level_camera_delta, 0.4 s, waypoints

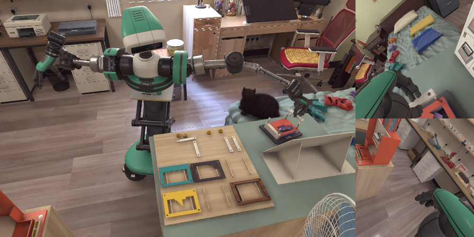R -655 616 986, 0 100 0, -72 0 -70, 96, tips 15 -12 123, 21 106 124, 4 106 125, -13 107 122, -28 104 102. L 672 804 946, -1 100 -1, -93 -1 -36, 12, tips 14 -34 124, 23 -61 125, 6 -61 125, -10 -42 56, -22 -42 51. Base. Camera 925, 0 66 75, 100 0 0

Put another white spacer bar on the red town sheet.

R500500500t500500500m500500500 L501504501500500500488t501490497i499505498m500504498r499501501l501501501 B500500500
